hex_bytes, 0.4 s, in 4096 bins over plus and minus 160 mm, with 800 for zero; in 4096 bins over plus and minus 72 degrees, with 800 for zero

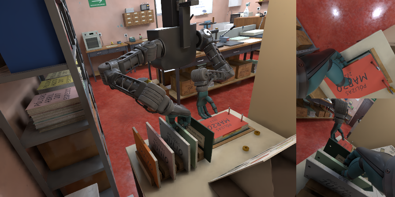R 78 426 540, 3 100 2, 90 -4 43, 4, tips 15 38 124, 24 57 125, 6 57 125, -10 41 63. L 290 512 743, 34 56 -75, 30 -82 -48, 46, tips 15 -18 124, 21 -79 124, 4 -79 124, -12 -81 120. Base. Camera 569, -6 45 89, 99 12 0

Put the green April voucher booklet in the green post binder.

7FC81855F800800800FFF8008008008017F17F58008008008008077DE8107B56B87BE7FF80793080080080080381A80880182E80E7FD838817800800800
